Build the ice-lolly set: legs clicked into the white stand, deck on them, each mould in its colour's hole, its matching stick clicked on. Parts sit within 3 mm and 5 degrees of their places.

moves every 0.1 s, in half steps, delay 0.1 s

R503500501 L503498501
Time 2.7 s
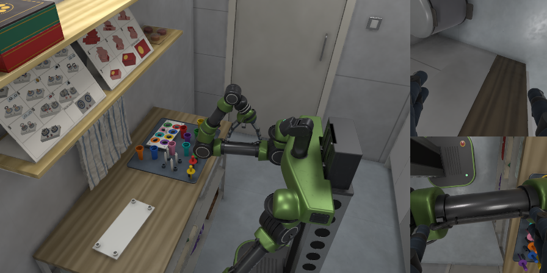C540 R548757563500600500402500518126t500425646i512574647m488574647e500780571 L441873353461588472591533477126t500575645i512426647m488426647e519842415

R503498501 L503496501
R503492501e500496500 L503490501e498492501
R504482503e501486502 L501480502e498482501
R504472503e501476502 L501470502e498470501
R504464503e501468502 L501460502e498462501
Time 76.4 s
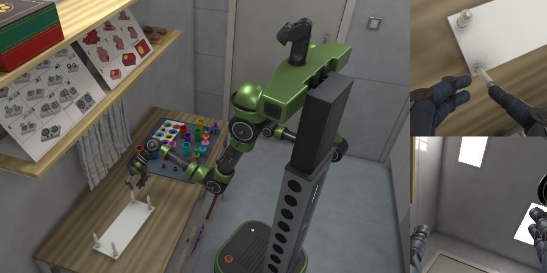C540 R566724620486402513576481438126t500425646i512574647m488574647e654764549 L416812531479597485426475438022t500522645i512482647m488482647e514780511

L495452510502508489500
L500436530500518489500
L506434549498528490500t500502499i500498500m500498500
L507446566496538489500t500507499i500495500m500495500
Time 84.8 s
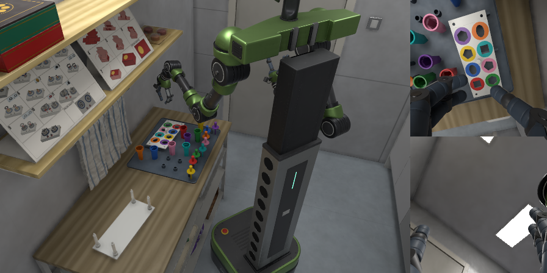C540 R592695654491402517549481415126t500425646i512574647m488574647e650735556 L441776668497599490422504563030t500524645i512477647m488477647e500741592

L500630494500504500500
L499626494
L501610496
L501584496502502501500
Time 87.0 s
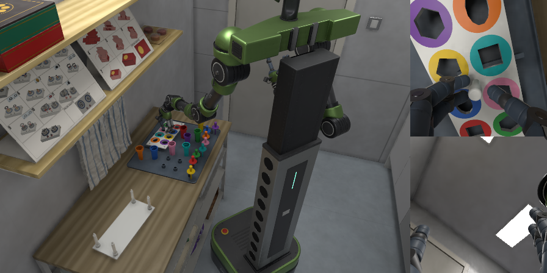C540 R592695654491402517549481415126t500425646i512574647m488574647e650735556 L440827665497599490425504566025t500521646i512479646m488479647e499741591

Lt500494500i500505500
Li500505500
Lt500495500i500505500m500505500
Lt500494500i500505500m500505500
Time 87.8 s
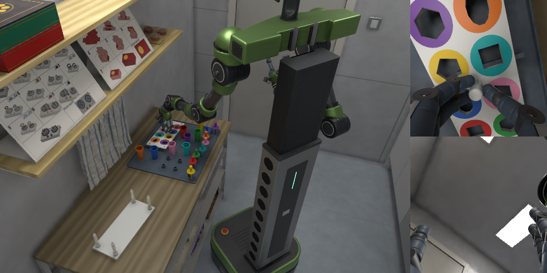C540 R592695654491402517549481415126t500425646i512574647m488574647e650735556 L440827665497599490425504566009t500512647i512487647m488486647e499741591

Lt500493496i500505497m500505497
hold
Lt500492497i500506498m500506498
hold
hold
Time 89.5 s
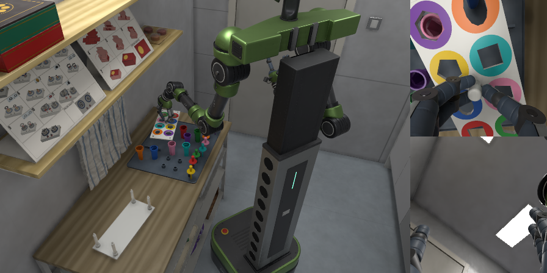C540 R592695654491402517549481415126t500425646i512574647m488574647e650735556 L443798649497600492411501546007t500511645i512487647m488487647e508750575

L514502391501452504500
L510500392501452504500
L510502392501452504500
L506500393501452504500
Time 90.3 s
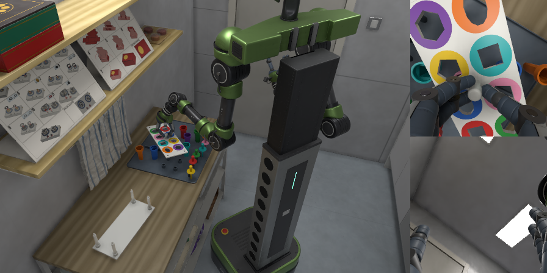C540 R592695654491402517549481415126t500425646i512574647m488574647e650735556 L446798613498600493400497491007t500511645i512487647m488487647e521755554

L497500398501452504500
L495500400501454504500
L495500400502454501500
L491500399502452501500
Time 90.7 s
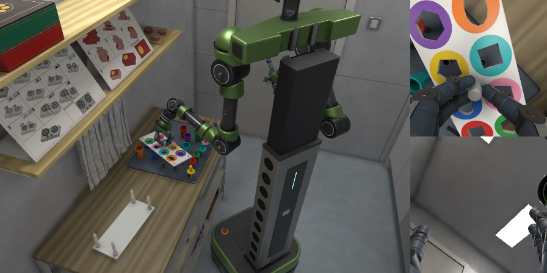C540 R592695654491402517549481415126t500425646i512574647m488574647e650735556 L445798593498600494408496460007t500511645i512487647m488487647e528755547

L489500400500452502500
L488500402500452502500
L486502403500452502500
L484500403500452502500
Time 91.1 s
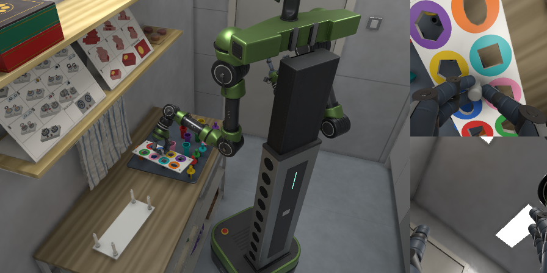C540 R592695654491402517549481415126t500425646i512574647m488574647e650735556 L443799576499600495423496436007t500511645i512487647m488487647e531755546

L482500404500452502500t500494498m500507498
L480500404500454502500
L477500407500454502500
L477500407500452502500
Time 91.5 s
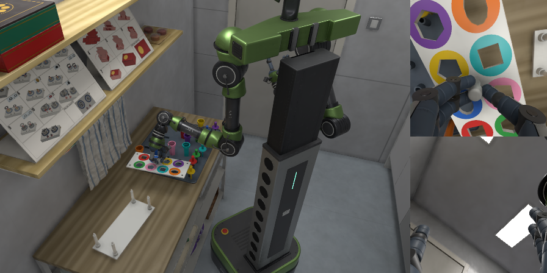C540 R592695654491402517549481415126t500425646i512574647m488574647e650735556 L440799562499600496442496419007t500512646i512487646m488487647e531755548

L475500407500452502500
L473500408500452502500
L469500409500452502500
L467500409500452502500
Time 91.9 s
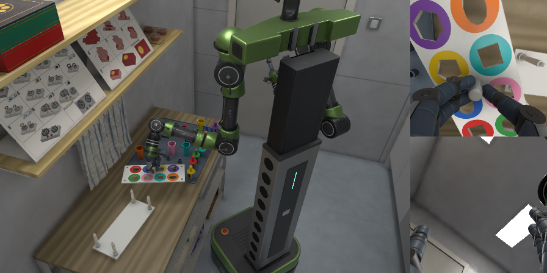C540 R592695654491402517549481415126t500425646i512574647m488574647e650735556 L435800544499600497470497405007t500512646i512487646m488487647e525755550

L467500409500452502500
L465500410500454500500
L463500410502454500500
L459500411502452500500
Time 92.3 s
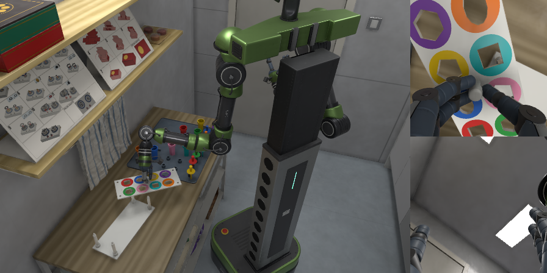C540 R592695654491402517549481415126t500425646i512574647m488574647e650735556 L429800528499600498498498400007t500512646i512487646m488487647e514754549

L459498411500452500500
L458498414500452500500
L456498414500452500500
L454498415500452502500
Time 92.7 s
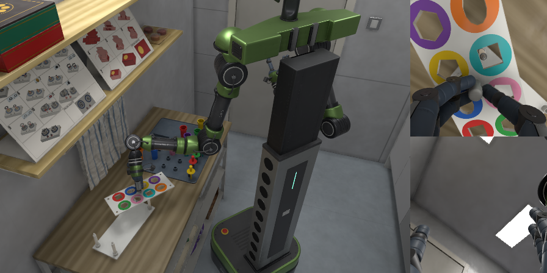C540 R592695653491402517549481415126t500425646i512574647m488574647e650735556 L423800515500600499523499403007t500512646i512487646m488487647e504752546

L452498415500452502500
L450498416500454500500
L449498420502456500500
L456498431500462500500
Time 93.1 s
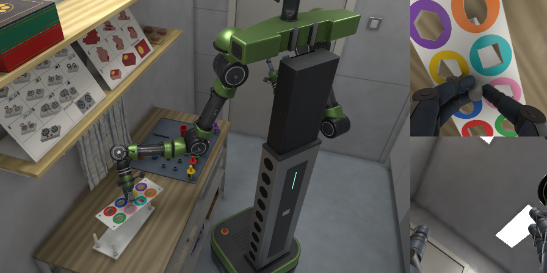C540 R592695653491402517549481415126t500425646i512574647m488574647e650735556 L414801500500600500549500413007t500512646i512487646m488487647e489747539

L466498449500470500500
L482496469500480500500
L493496487
hold
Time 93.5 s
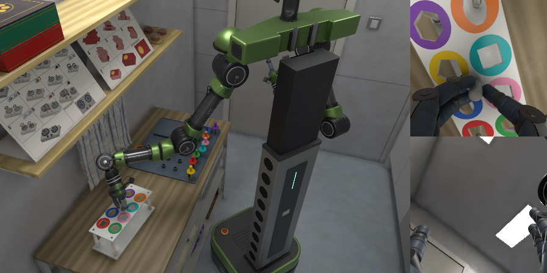C540 R592695653491402517549481415126t500425646i512574647m488574647e650735556 L407801490501600500565500424007t500512646i512488646m488487647e477740533

hold
hold
hold
hold
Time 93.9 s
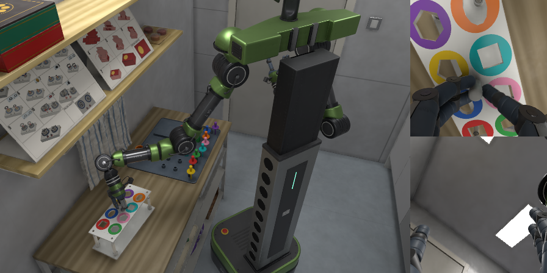C540 R592695654491402517549481415126t500425646i512574647m488574647e650735556 L407801490501600500566500425007t500512646i512488646m488487647e476739532

hold
hold
L502496501
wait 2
L502510501501504504500
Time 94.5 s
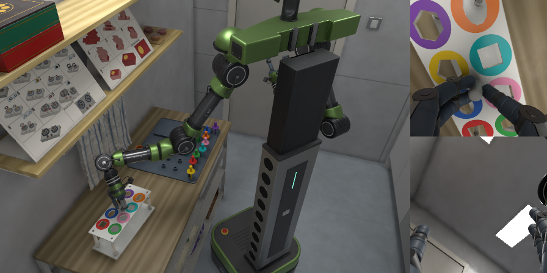C540 R592695653491402517549481415126t500425646i512574647m488574647e650735556 L407801490501600500566500425007t500512646i512488646m488487647e476739532

L504520501501504506500
L504528501501504506500
L504526499
L502524500
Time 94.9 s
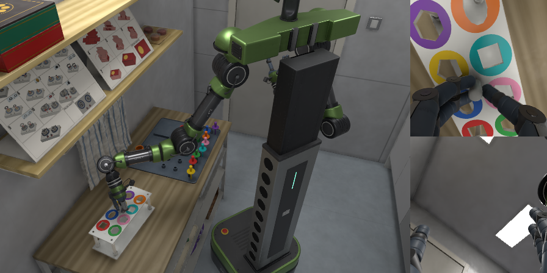C540 R592695653491402517549481415126t500425646i512574647m488574647e650735556 L407805490498600501565502424007t500512646i512488646m488487647e478740532

L502522500
hold
hold
hold
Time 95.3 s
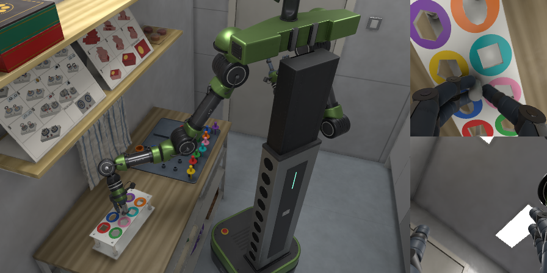C540 R592695653491402517549481415126t500425646i512574647m488574647e650735556 L407808490498600501565502424007t500512646i512488646m488487647e477740532

hold
L502498501t500497499i500502499m500503499
Lt500501500i500501500m500501500
Lt500502500i500498500m500498500
Lt500503500i500497500m500497500
Lt500503500i500496500m500496500
Lt500508500i500492500m500493500
Lt500506500i500495500m500495500
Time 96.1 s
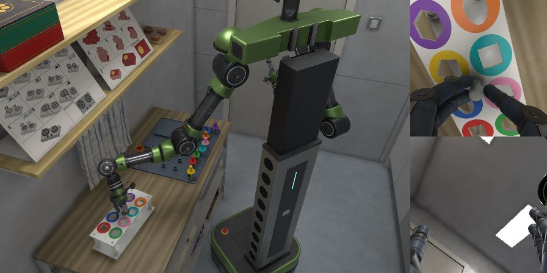C540 R592695653491402517549481415126t500425646i512574647m488574647e650735556 L407808490498600501565502424014t500516646i512484647m488484647e478740532

L502498500
hold
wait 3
L502484501
L502460501
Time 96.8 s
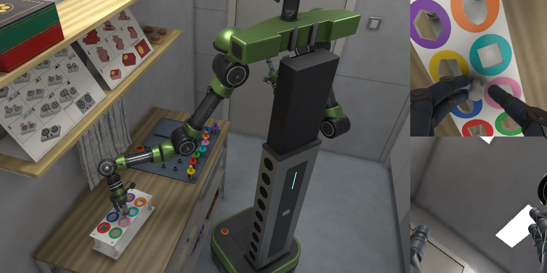C540 R592695653491402517549481415126t500425646i512574647m488574647e650735556 L407808490498600501565502424024t500521646i512480647m488480647e478740532

L505436511500506500500t500508500i500493500m500493500
L511426528500514500500t500516500i500484500m500485500
L521438552500524500500t500516500i500484500m500484500
L530462577500534500500
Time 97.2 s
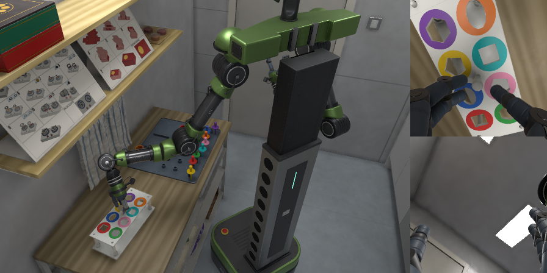C540 R592695653491402517549481415126t500425646i512574647m488574647e650735556 L408800491498600501562502422036t500527646i512474647m488474647e480742534

L536484594500542500500
L539498604500546498500
L539504604498548499500
L539506604498548500500
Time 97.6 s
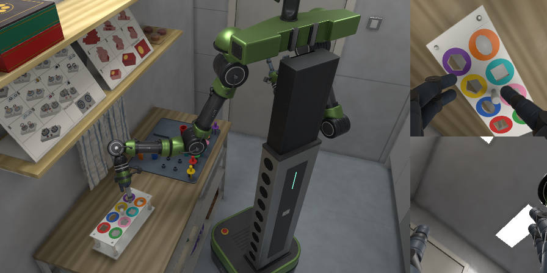C540 R592695654491402517549481415126t500425646i512574647m488574647e650735556 L413795506498600501544502410057t500538646i512464647m488463647e490748541

L540508603500548500500
L540508603500548500500
L540508603500548500500
L539506604500548500500
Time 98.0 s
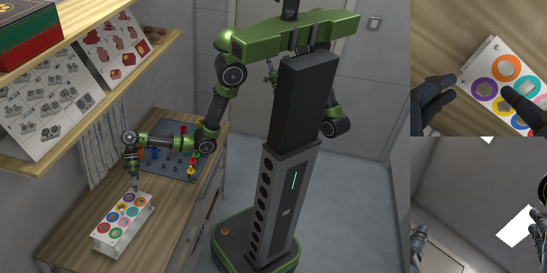C540 R592695654491402517549481415126t500425646i512574647m488574647e650735556 L419797524498600500516501401058t500538646i512463647m488463647e503752548

L539506604500548500500
L539506604500548500500
L540508603500548500500
L540508603502548500500
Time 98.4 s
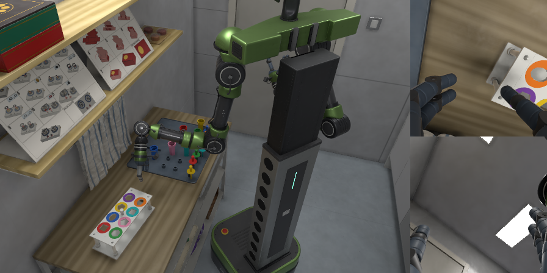C540 R592695654491402517549481415126t500425646i512574647m488574647e650735556 L426798541498600500488500401058t500538646i512463647m488463647e514754551

L540506603502548500500
L539506604500548500500
L539506604500548500500
L539508604500548500500
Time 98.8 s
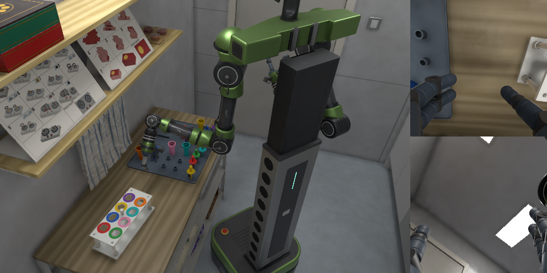C540 R592695654491402517549481415126t500425646i512574647m488574647e650735556 L432799559499600500460500408058t500538646i512463647m488463647e522755551

L539506604502548500500
L539508604502548500500
L538508602502548500500
L538508602500548500500
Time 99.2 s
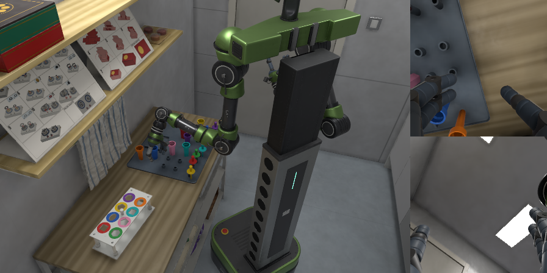C540 R592695654491402517549481415126t500425646i512574647m488574647e650735556 L439801577499600500436499423058t500538646i512463647m488463647e526755549

L538506602500548500500
L539506604500548500500
L539506604502548500500
L539506604501548498500
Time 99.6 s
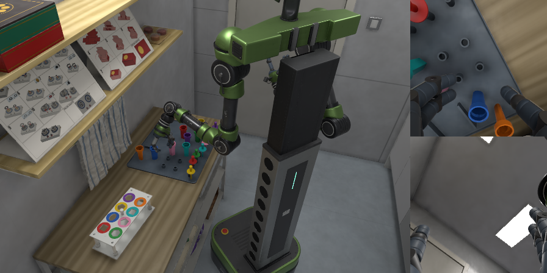C540 R593695654491402517549481415126t500425646i512574647m488574647e650735556 L445802595499600499417499445058t500538646i512463647m488463647e526755549

L539508604501548498500
L539508604501546498500
L539508604502548500500
L536506602502548500500
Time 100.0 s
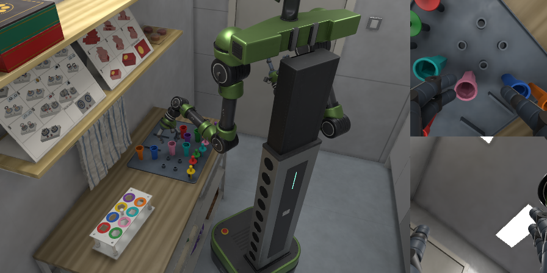C540 R593695654491402517549481415126t500425646i512574647m488574647e650735556 L452803613500600500405499470058t500538646i512463647m488463647e523755552

L538506602500548500500
L538506602502548500500
L538508602502548500500
L538506602502548500500
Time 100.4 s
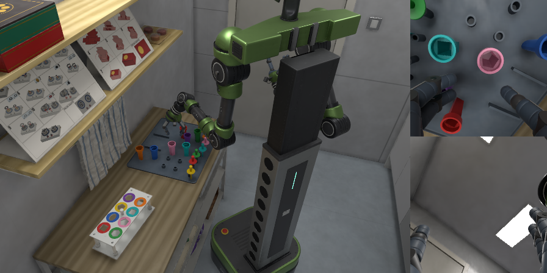C540 R593695654491402517549481415126t500425646i512574647m488574647e650735556 L458805631500600499400499498058t500538646i512463647m488463647e520755558

L538506602500548500500
L538506602500546500500
L534506593501542498500
L528504578501536498500
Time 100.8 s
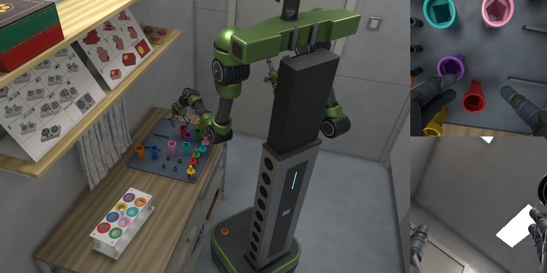C540 R593695654491402517549481415126t500425646i512574647m488574647e650735556 L465806651499600499404500530058t500538646i512463647m488463647e517753568

L520502553502526500500
L511500526
hold
hold
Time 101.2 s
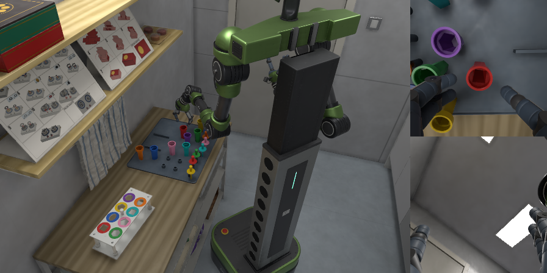C540 R592695654491402517549481415126t500425646i512574647m488574647e650735556 L468807659500600499410500543058t500538646i512463647m488463647e516752572

L501498498
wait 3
L501498496
hold
hold
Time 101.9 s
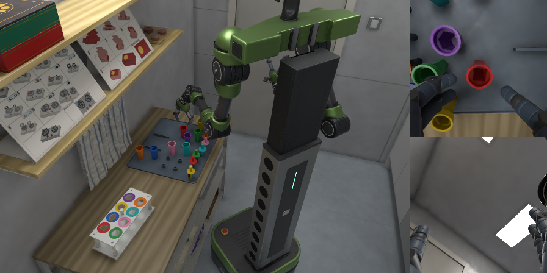C540 R593695654491402517549481415126t500425646i512574647m488574647e650735556 L468807660500600500410500543058t500538646i512463647m488463647e516752572

hold
hold
L498516500
L497534503500498498500t500499500m500501500
L495548503t500496499i500503500m500503499
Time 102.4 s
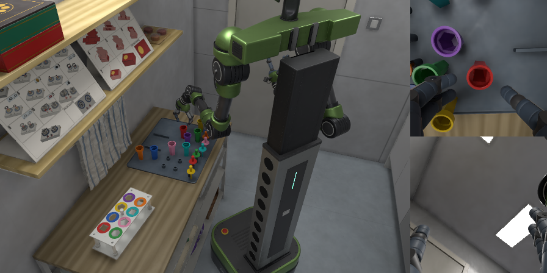C540 R593695654491402517549481415126t500425646i512574647m488574647e650735556 L468807659500600500410500543058t500538646i512463647m488463647e516752572

L496550501t500498500i500502500
L500544498t500496499i500503499m500503499
L501534498t500501500i500501500m500501500
Lt500501500
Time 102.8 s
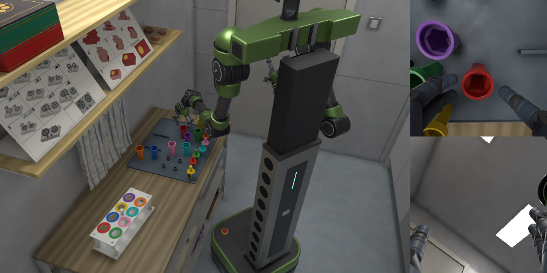C540 R592695654491402517549481415126t500425646i512574647m488574647e650735556 L467817660501600499409501542052t500535645i512466646m488466646e516752573

Lt500501500
L500500498
Lt500496500i500504500m500504500
Lt500495500i500505500m500505500
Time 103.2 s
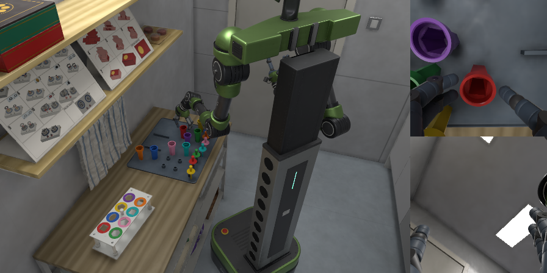C540 R593695654491402517549481415126t500425646i512574647m488574647e650735556 L468818660501600500409501542053t500535645i512466647m488466646e516752573

Lt500495500i500505500
Lt500495500i500505500m500505500
Lt500495500i500505500m500505500
Lt500495500i500505500
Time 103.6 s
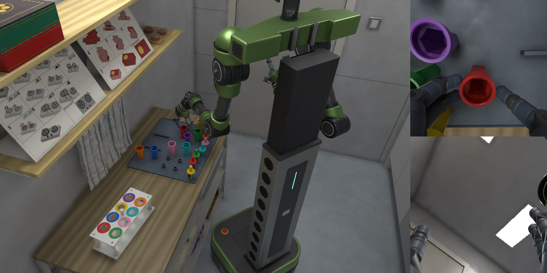C540 R592695654491402517549481415126t500425646i512574647m488574647e650735556 L467818660501600500409501542042t500530645i512471647m488471646e516752573

Lt500498500i500501500m500501500
Lt500496499i500503499m500503499
hold
Lt500494499i500505499m500504499
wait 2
L502472500
L500444498
L498406490500498500500
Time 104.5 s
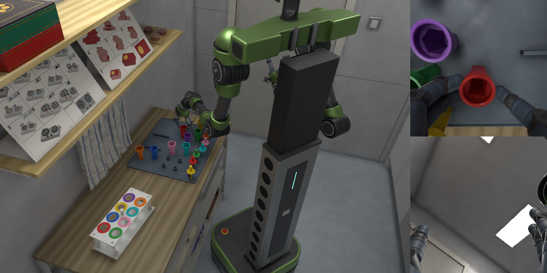C540 R592695654491402517549481415126t500425646i512574647m488574647e650735556 L467816660501600500409501542039t500529646i512472647m488472646e516752573

L492386477500496500500
L484378454500490500500
L475384434500484500500
L465402412500478500500
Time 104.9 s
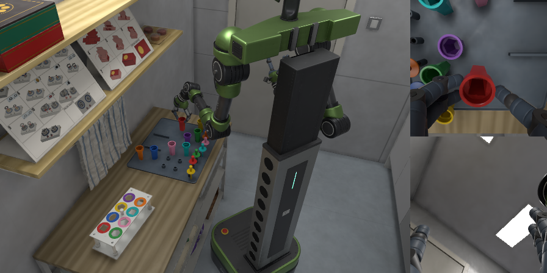C540 R593695654491402517549481415126t500425646i512574647m488574647e650735556 L466798655500600500408500539039t500529646i512472647m488472646e516752571

L457424395500476500500
L452448382500472500500
L450466374498470500500
L449480371498468500500
